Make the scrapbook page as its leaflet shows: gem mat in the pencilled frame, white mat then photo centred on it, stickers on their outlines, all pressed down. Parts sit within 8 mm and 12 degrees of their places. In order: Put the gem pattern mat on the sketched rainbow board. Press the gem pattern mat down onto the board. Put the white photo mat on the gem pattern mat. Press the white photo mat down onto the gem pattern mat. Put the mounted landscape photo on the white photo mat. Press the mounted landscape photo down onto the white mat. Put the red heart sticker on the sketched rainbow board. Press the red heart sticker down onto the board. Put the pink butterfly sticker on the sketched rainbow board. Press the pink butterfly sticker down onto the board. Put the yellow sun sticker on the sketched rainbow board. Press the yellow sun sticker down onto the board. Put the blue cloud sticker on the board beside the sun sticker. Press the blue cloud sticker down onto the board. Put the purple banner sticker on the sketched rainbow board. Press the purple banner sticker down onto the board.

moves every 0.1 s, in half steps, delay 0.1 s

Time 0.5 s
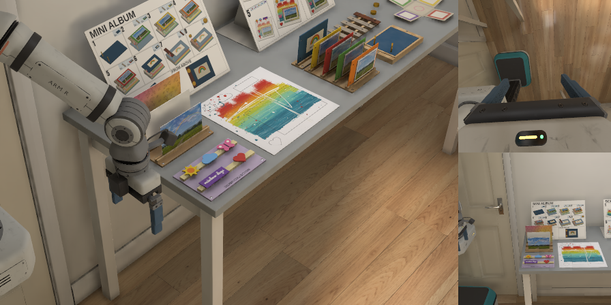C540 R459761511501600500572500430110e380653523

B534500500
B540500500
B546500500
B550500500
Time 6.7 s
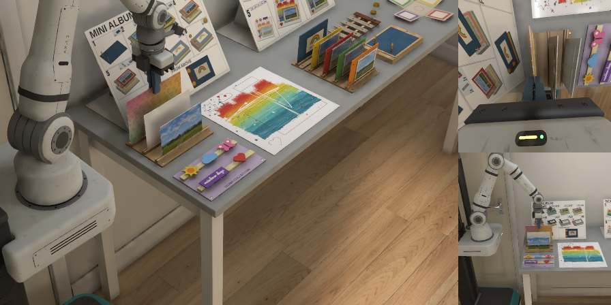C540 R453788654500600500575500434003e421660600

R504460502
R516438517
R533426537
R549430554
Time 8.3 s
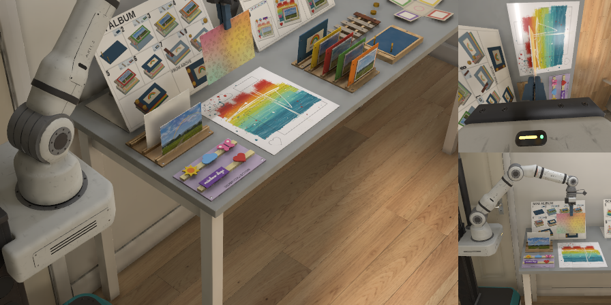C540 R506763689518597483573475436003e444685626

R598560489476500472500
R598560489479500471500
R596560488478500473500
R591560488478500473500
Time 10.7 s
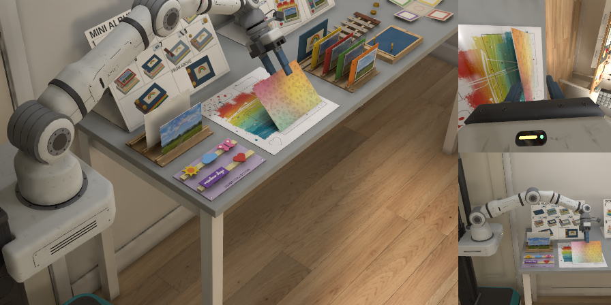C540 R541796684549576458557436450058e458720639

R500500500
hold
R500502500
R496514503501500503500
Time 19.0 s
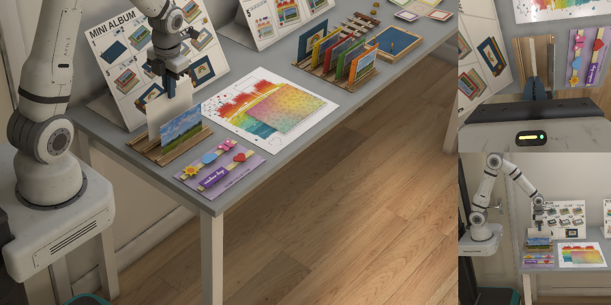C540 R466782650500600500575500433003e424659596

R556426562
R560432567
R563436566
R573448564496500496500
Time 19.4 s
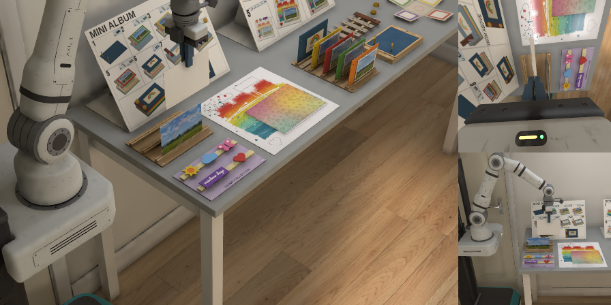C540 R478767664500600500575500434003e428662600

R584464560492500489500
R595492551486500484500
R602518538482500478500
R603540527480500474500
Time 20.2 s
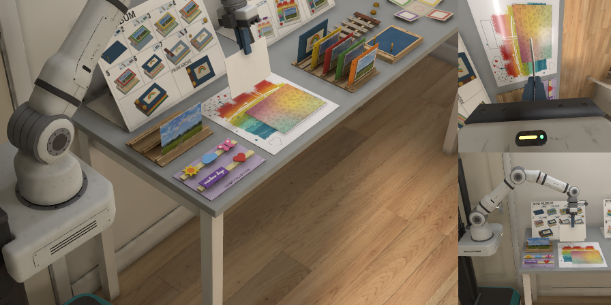C540 R520776679529592474569461439003e449689626

R598556514476500472500
R594558514478500473500
R585560514479498476500
R556556508487498482500
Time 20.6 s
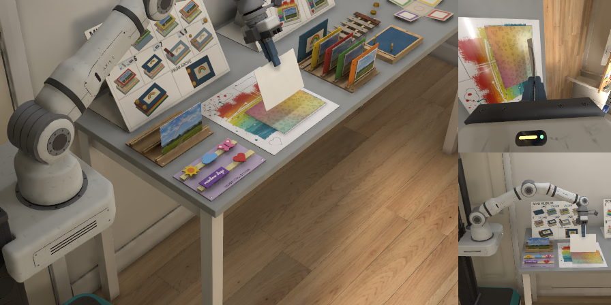C540 R539788682544580459560440447003e458712636

R527550505494498490500
R509534500
R502520501
R500510500
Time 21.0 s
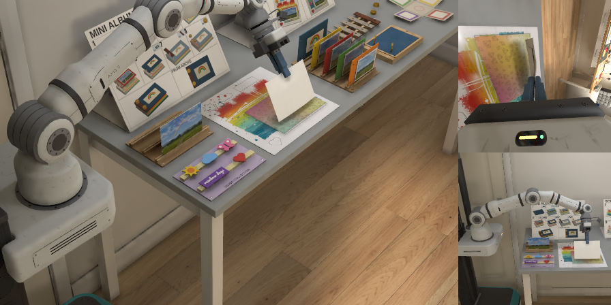C540 R543796682548577457557436449003e460720639

hold
hold
hold
R500510500
R497524501
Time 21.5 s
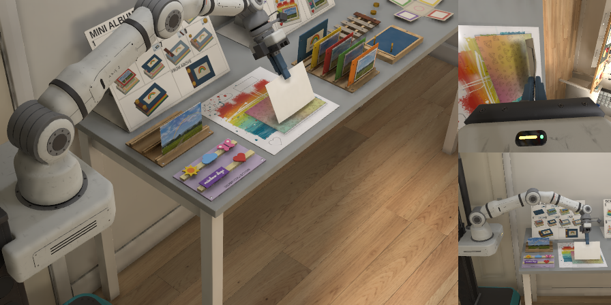C540 R543797682548577457557436449003e460721639

R490532506
R485532512
R484534514
R484534514
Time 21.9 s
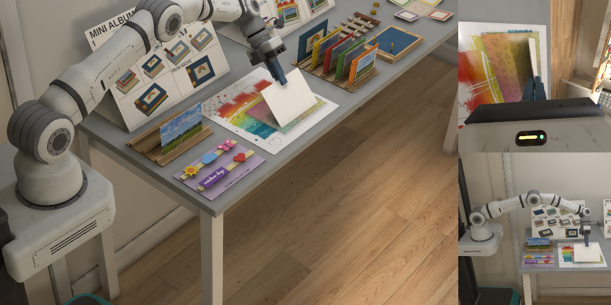C540 R540804685548577457557436449003e459725641

R485536512
R488536510
R492532507
R496526504500500500540
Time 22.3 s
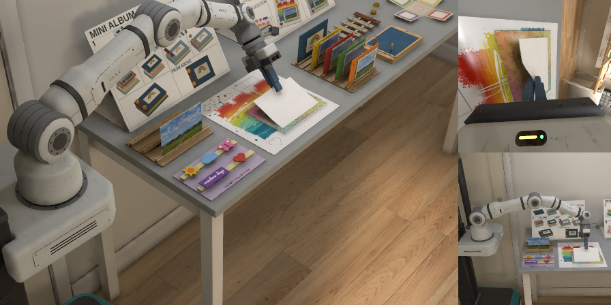C540 R538812687548577457557436449003e459730643

R499514502500500500540
R501506498500500500540
R501500498500500500540
R498498499500500500534
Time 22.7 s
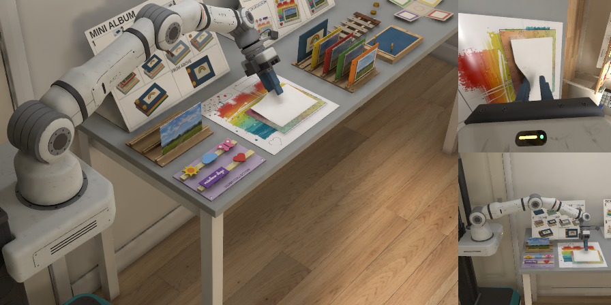C540 R538814687548577457557436449029e459732643

hold
hold
hold
R500500500502500501500
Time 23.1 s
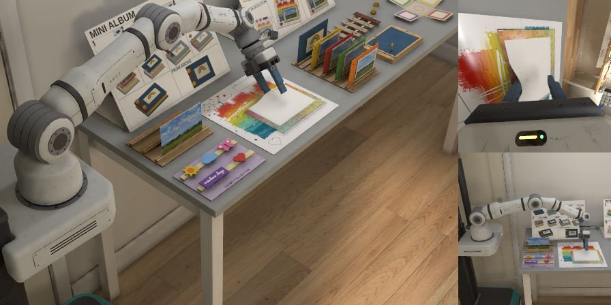C540 R538814687548576457557436449054e459732643

R500502500504500504500
R501502498509500509500
R501504498516500517500
R501508498521500524500
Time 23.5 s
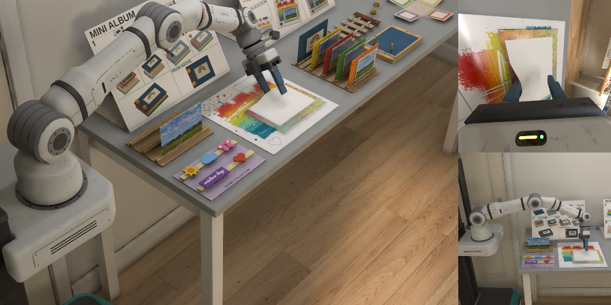C540 R538815687542582462562443445054e460729641

R501508498524500528500
R501510498526500529500
R503508499526500529500
R503508499526500529500
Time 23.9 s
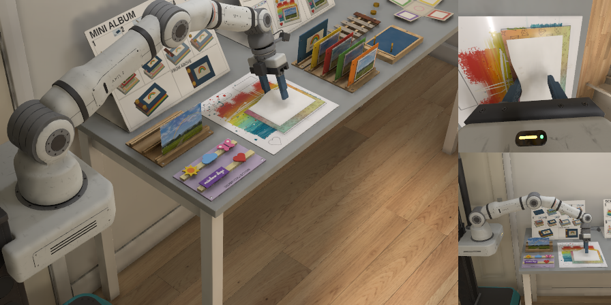C540 R538817687524595479571468437054e466726636

R501510498524500528500
R501510498523500525500
R501508498518500518500
R501504498511500510500
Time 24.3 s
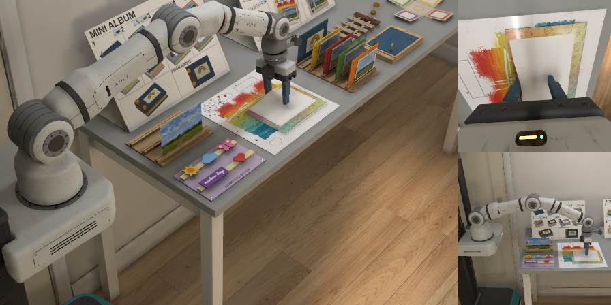C540 R538819686506600494574491434054e471726630

R500502500504500504500
hold
hold
hold
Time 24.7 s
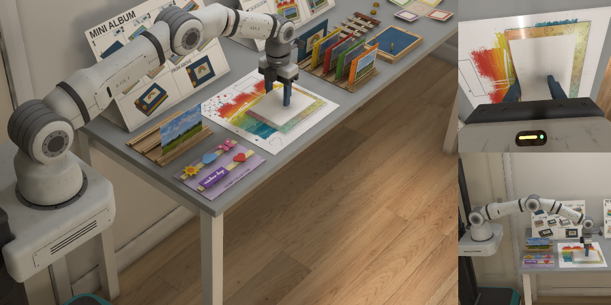C540 R538819686504600496574494433054e472726630

R496500503
R493500505498500499500
R489498508
R489498508497500496500
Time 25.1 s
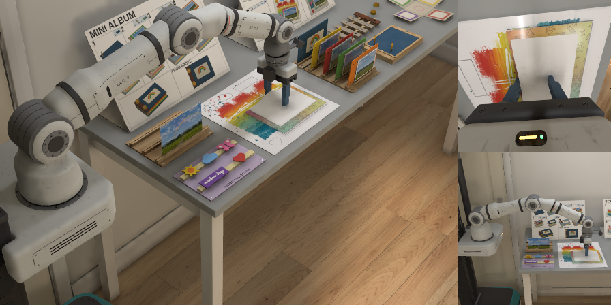C540 R537819687505600496574494433054e471726630

R490498506
R493500505
R496500503498500499500
hold
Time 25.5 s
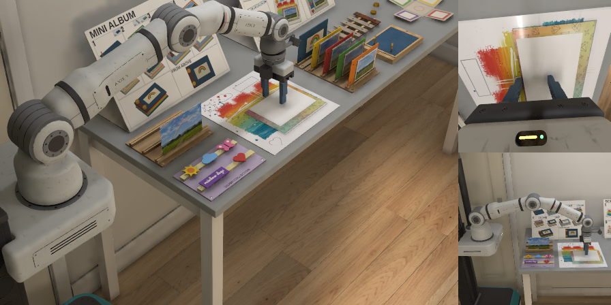C540 R536819689506600494574491434054e470726632

hold
hold
R501504498502500501500
R501506498503500504500
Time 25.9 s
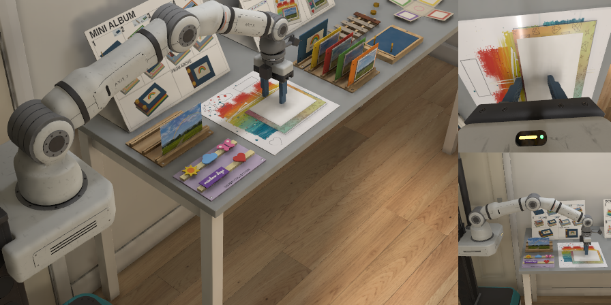C540 R536819689506600494574492434054e470726631

R503504495
R505500494
R505500494
R504500496
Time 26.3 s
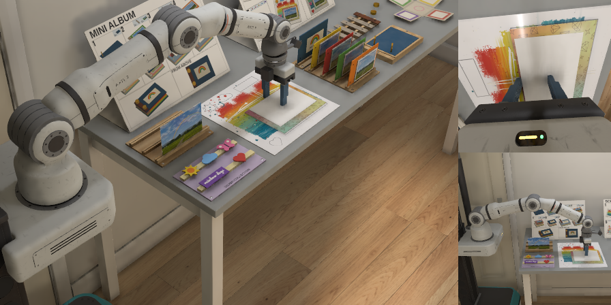C540 R537820688505600495574493433054e471726631

R507500495
R507500495
R505500494
R505500494
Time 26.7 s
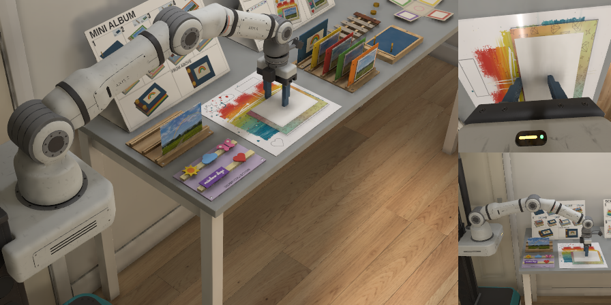C540 R538820687505600495574493433054e471727630

hold
hold
hold
R491490509
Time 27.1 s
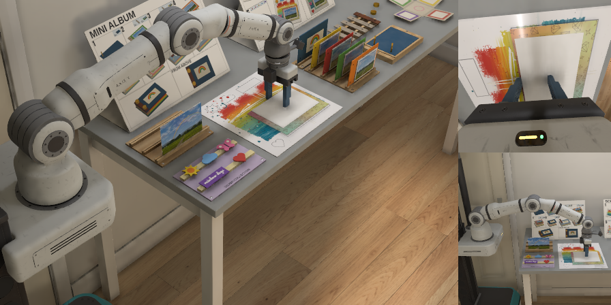C540 R538820686505600495574493433054e472727630

R477484520500500500487
R462488535499500497500
R455498540497500496482
R462504535497500496500
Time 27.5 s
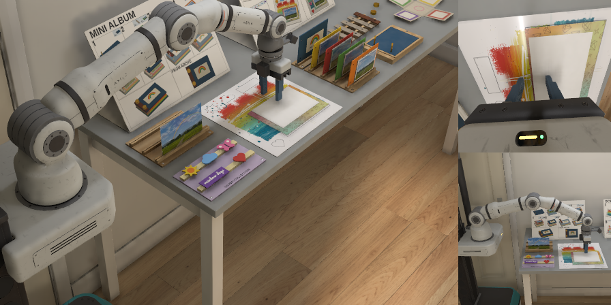C540 R531818693506600494574491434036e467724633

R474506525
R487510512498500499500
R496512504
R498512499
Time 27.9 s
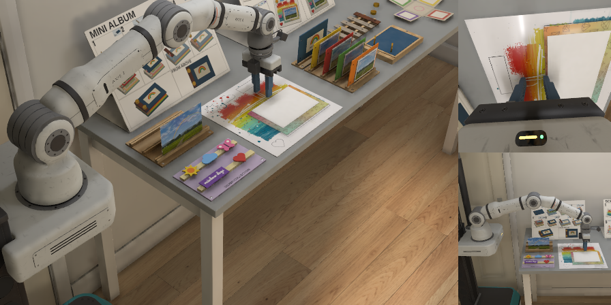C540 R528820696507599493574490434036e465726636

R501510498
R501510498
R501512498498500499500
R501512498
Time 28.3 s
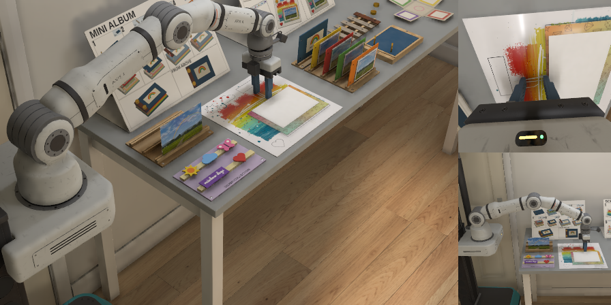C540 R528821696508599493574490434036e465726636

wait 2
R502512496498500499504
R502512496500500500507
R504512496
hold
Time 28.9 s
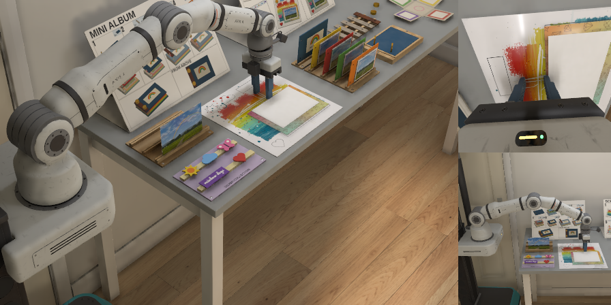C540 R528821696507600494574491434040e466726636

R502514496
hold
hold
R501514498498500499496
R498516499
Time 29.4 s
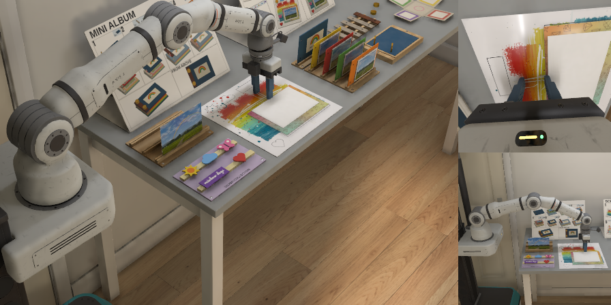C540 R528821696508599494574490434041e466726636

R498518499499500502500
R498522499501500503500
R501520498501500503500
hold
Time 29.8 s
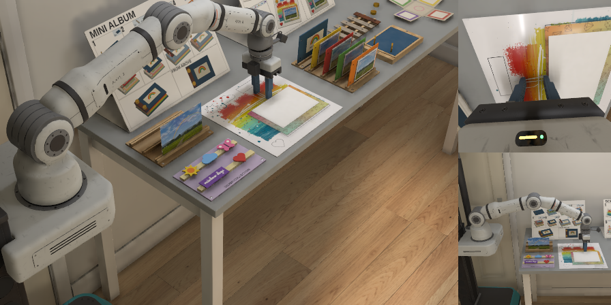C540 R528821696507600495574491434037e466727636

hold
R502520496498500499504
R502520496498500499508
R502520496
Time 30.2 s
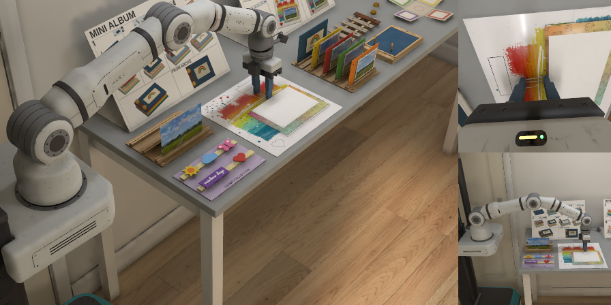C540 R528821696506600495574492434043e466726635

R502520496498500499504
hold
R501520498
hold
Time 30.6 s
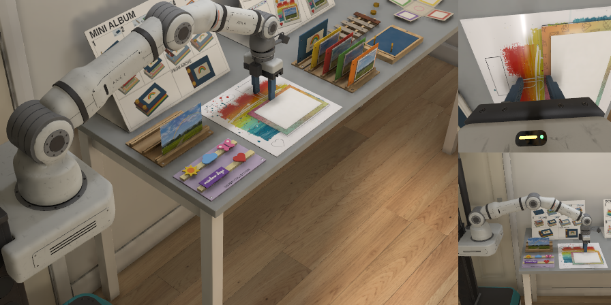C540 R529821695506600496574493434048e466726635

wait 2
R499514497496500498496
R498508499
R499502497
R501494498
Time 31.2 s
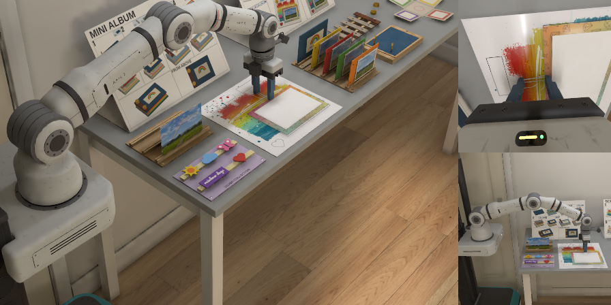C540 R528821695506600495574492434044e466726635

R502480496
R505468494500500500487
R522474480501500503500
R538490465504500504482
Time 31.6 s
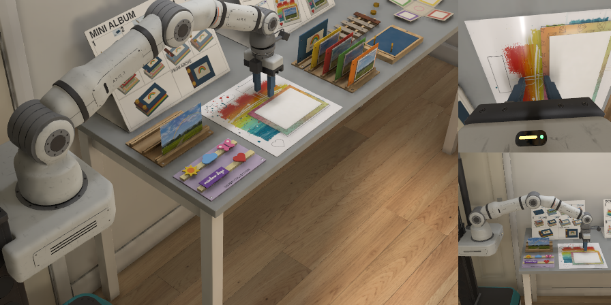C540 R529816694506600495574492434031e467723634

R549498457504500504500
R549498456504500504486
R546498458504500504500
R543502459504500504492
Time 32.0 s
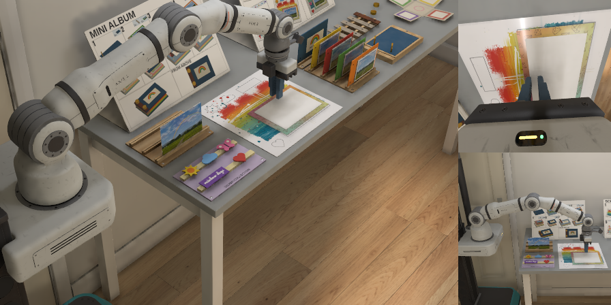C540 R540816685503600498575497433006e473725627

R531502469503500504500
R522504480501500503500
R512508490
R504512496
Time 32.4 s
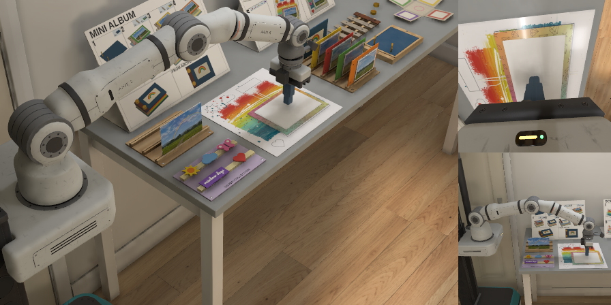C540 R546816679500600500575500433000e477728625

R500508500
hold
hold
hold
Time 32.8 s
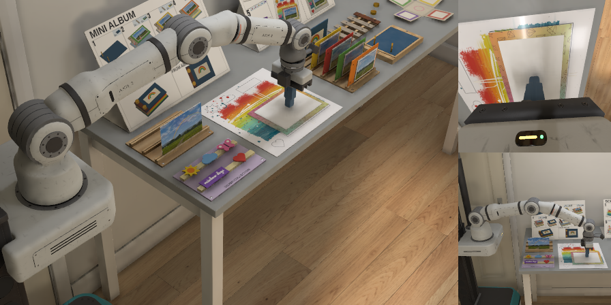C540 R546818679500600499575500433000e477729625

R500504500
R500508500
R500514500
R500514500
R500516500
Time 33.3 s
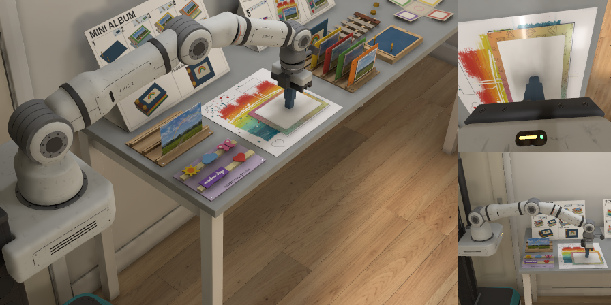C540 R546820679500600500575500433000e477730625

R500520500
R500522500
hold
hold
hold
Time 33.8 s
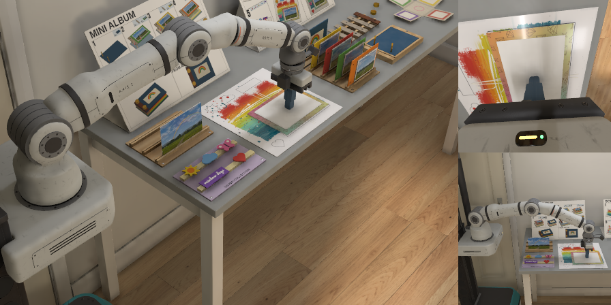C540 R546820679500600500575500433000e477731625

hold
R498508499
R498494499
R496478498
R489460495500500500510
R465446480500500500506
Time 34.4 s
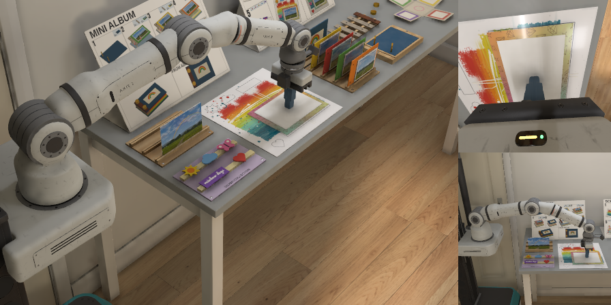C540 R546817679500600499575500433000e476726624

R439440465500500500508
R423436457
R422438456500500500507
R422442456
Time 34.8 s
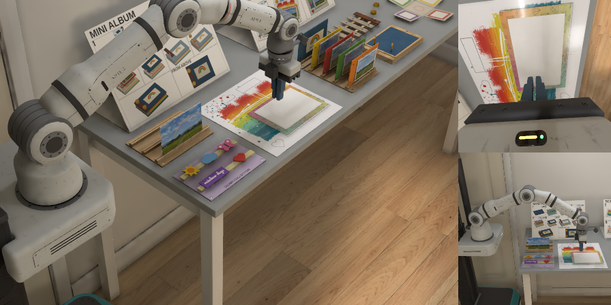C540 R533804672501600500575500433008e467699618

R420442455499500502503
R418442454
R417448456499500502505
R413456454
